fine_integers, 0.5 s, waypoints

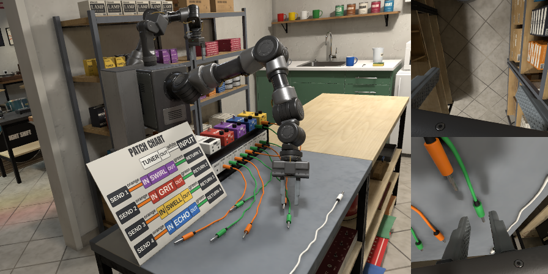R 34 -818 52, -43 -31 -85, 59 -81 0, 28. L 528 285 404, 0 0 -100, 0 100 0, 110. Base. Camera -680 -1401 576, 55 77 -31, 79 -60 -9
3438,-81779,5225,27307,8844,-7775,2787,52834,28538,40443,0,-31410,-1,11000,0,0,0

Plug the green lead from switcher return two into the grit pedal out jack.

1415,-82992,1625,27260,8921,-7795,2787,52768,28502,40440,0,-31414,1,11000,-9,0,3
